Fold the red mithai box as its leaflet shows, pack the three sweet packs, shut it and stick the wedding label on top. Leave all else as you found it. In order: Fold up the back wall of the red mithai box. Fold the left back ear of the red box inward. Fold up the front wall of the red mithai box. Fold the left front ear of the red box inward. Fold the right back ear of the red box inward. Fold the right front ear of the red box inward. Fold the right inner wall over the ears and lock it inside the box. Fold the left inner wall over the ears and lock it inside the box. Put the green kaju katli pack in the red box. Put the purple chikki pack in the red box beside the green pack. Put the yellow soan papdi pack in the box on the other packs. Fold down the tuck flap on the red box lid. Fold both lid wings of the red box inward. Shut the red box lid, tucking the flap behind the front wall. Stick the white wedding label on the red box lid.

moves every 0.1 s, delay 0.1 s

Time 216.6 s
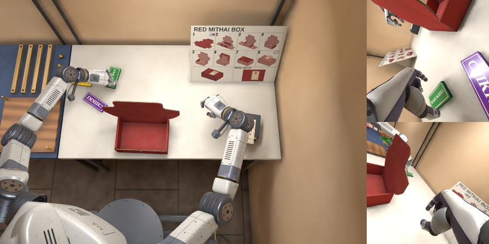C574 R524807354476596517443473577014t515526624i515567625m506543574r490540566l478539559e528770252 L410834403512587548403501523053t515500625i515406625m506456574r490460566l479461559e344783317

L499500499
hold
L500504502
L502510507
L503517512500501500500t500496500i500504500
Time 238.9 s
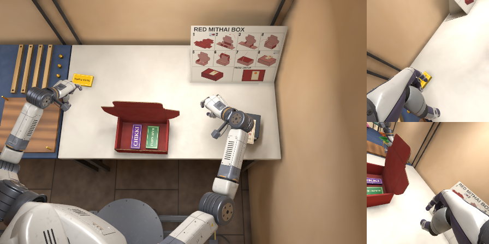C574 R524807354477596517443473577014t515526624i515567625m506543574r490540566l478539559e528770252 L375828382501600499455500411052t515499625i515408626m506456574r490460566l478461559e327795286

L499507559500479501500
L499506553501481500500
L500505544501485500500
L500503530501490501500
L501502515501495501500
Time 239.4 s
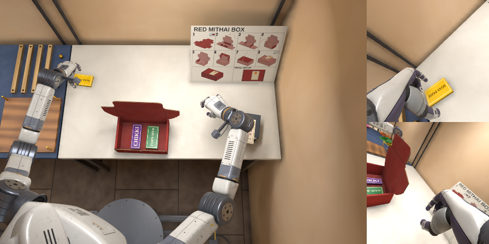C574 R524807354477596517443473577014t515526624i515567625m506543574r490540566l478539559e528770252 L374832407501600499485499401052t515499625i515408626m506456574r490460566l478461559e345794306

hold
hold
hold
L501507501
L501516502500499500500t500496500i500503500
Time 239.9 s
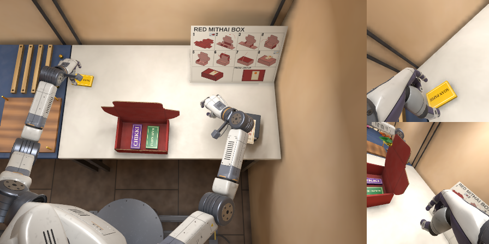C574 R524807354476596517443472577014t515526624i515567625m506543574r490540566l478539559e528770252 L375832409500600500487500401052t515499625i515408626m506456574r490460566l478461559e346794307

L502525503i500504500
L502527503i500503500
L502526502t500496500i501504500
L500522501t499501500i500499500
L500516500t500495500i500505500m500500499r500500499
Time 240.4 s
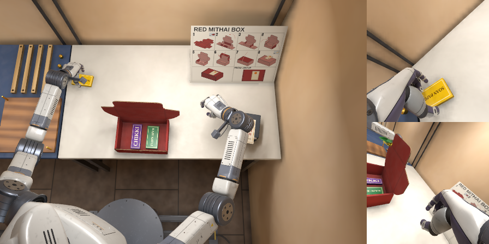C574 R524807354476596517443472577014t515526624i515567625m506543574r490540566l478539559e528770252 L375843410500600500488500401045t515494625i515413626m506456574r490460566l478461559e349795307

L500511500t500501500i500499500m499500500r500499500
L500506500i500499500r500499500
L500503500m500500501r500500501
hold
Lt500496500i500505500
Lt500489500i500511500
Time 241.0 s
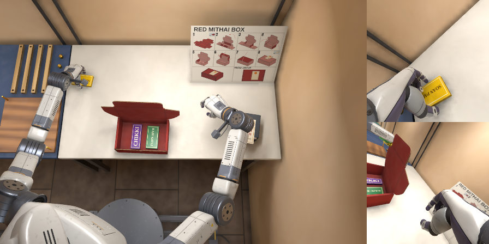C574 R524807354476596517443472577014t515526624i515567625m506543574r490540566l478539559e528770252 L375847410500600500487500401046t515495625i515412626m506456574r490460566l478461559e350796306

hold
Lt500502500i500501500
Lt500498500i500504500m500500499r500500499
Lt500491499i501510499m500500497r500500497l501500498
Lt501485498i502514498
Lm500500497r500500497l501500497
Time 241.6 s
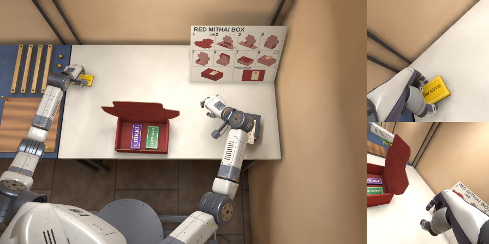C574 R524807353476596517443472577014t515526624i515567625m506543574r490540566l478539559e528770252 L375847410500600500487500401035t515488625i515419626m506456573r490460565l479461558e350796306

Lt501485498i501516498m500500497r500500497
Lm500500497r500500497l501500498
Lm500500497r500500497l500500498
Lm500500497r500500497l500500498
hold
Lm500500497r500499497l500499498
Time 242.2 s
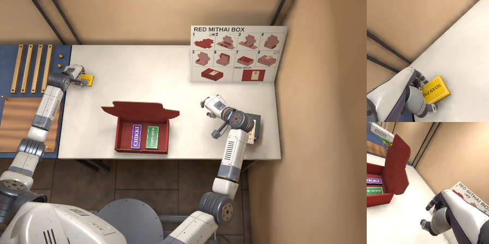C574 R524807354476596517443472577014t515526624i515567625m506543574r490540566l478539559e528770252 L375847410500600500487500401034t515487624i515420625m506456567r490460559l479460554e350796306

hold
Lm500500497l500499498
L500496500
L500487500m500499498r499499499l500499499
L500477497
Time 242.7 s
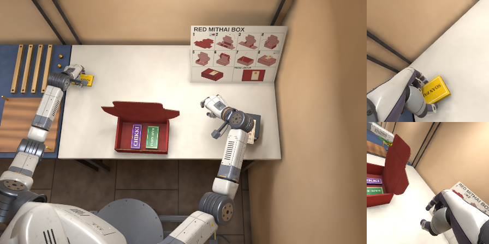C574 R524807354476596517443472577014t515526624i515567625m506543574r490540566l478539559e528770252 L375847410500600500487500401034t515487624i515420625m506456563r491459557l478459552e350796306

L500471490
L501472476500499500500r500498499
L502478460
L502484449e482515461
L502487444499499500500
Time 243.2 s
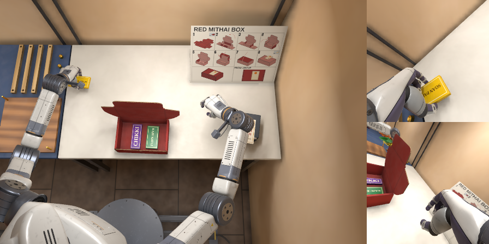C574 R524807354476596517443472577014t515526624i515567625m506543574r490540566l478539559e528770252 L376834397500600501488501401034t515487624i515420625m506455563r490457556l478458551e342799296

L503488444
L503488444
L503489444500499500500
L503488444
L504488445
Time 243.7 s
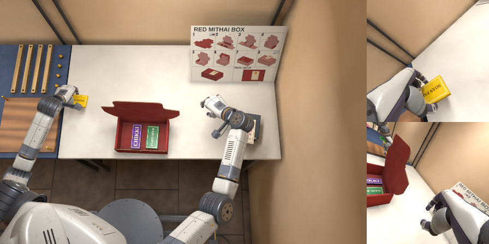C574 R524807354476596517443472577014t515526624i515567625m506543574r490540566l478539559e528770252 L377829372500600501490501400034t515487624i515420625m506455563r490457556l478458551e336803280

L506488446499499500500
L514491452
L528494461499499500500
L541497469499499500500
L549498475
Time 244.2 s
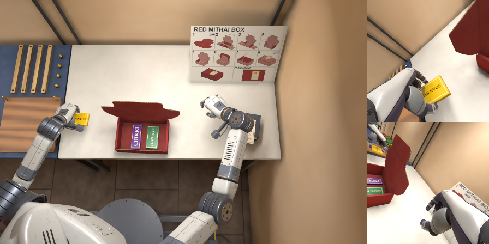C574 R524807353476596517443472577014t515526624i515567625m506543574r490540566l478539559e528770252 L384824349500600501492501400034t515487624i515420625m506455563r490457556l478458551e334805263

L552499477499499500500
L553498477
L552499477500499499500
L552499479500499499500e535509503
L553500484e529506516
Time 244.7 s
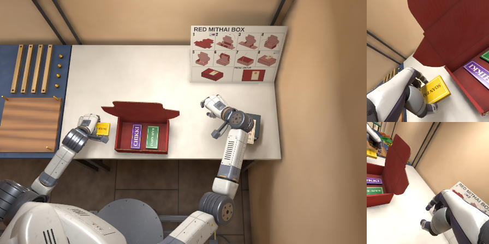C574 R524807354476596517443473577014t515526624i515567625m506543574r490540566l478539559e528770252 L408824338500600500493500400034t515487624i515420625m506455563r490457556l478458551e351811262

L556500491e527502530
L556501497e524498541
L556502501500499500500e530496540
L555503502e538497529
L555505501e545498515
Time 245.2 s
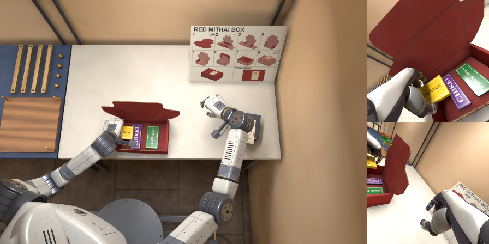C574 R524807354477596517443473577014t515526624i515567625m506543574r490540566l478539559e528770252 L435824335500600500495500400034t515487624i515420625m506455563r490457556l478458551e364812275

L550508500e541498507
L539511500e531497503
L525510501
L511505501
R499500500
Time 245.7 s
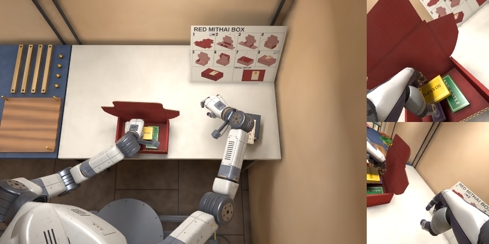C574 R524807354476596517443472577014t515526624i515567625m506543574r490540566l478539559e528770252 L454828335500600500495500400034t515487624i515420625m506455563r490457556l478458551e381811279

L500500499
hold
hold
hold
L500506500
L500514500
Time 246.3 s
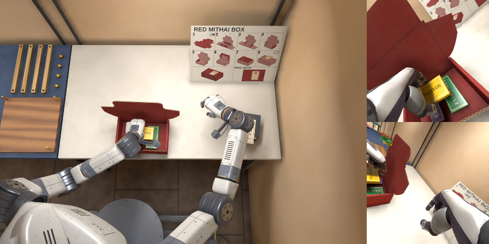C574 R524807354476596517443472577014t515526624i515567625m506543574r490540566l478539559e528770252 L455828335500600500495500400034t515487624i515420625m506455563r490457556l478458551e382811279

L500523500e489500506
L500528500t499485498l500500499e484497515
L500526500500499500500e484496519
L500521500e489497511
L500513500e494498507
